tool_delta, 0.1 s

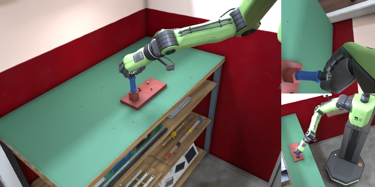R -61 529 885, -18 78 60, -96 0 -29, 22, tips 16 28 125, 21 65 126, 4 66 125, -13 66 121. Base. Camera 680, -3 58 81, 100 5 0

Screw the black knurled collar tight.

R502498501473483469498t500498500i500499500m500496500r500496500 B500500500
